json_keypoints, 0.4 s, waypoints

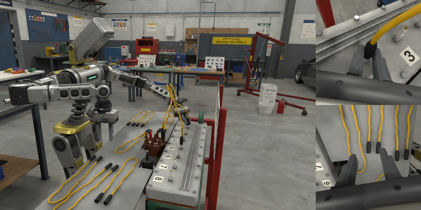R 375 -362 197, 1 0 -100, -99 -11 -1, 41. L 645 260 70, 60 -56 -57, -68 -73 0, 16. Base. Camera 829 -1159 610, -26 92 -28, 96 27 2
{"right": {"points": [374.6, -361.9, 317.4, 405.6, -358.5, 197.6, 345.1, -365.1, 197.2]}, "left": {"points": [573.4, 327.2, 137.7, 632.9, 246.4, 69.5, 657.8, 272.8, 69.6]}, "base": [0.0, 0.0, 0.000]}

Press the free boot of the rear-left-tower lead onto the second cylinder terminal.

{"right": {"points": [379.8, -360.4, 316.3, 410.1, -357.2, 196.3, 349.6, -363.9, 196.3]}, "left": {"points": [575.2, 326.3, 138.6, 637.6, 253.3, 66.0, 651.3, 267.8, 65.9]}, "base": [0.2, 0.1, 0.000]}
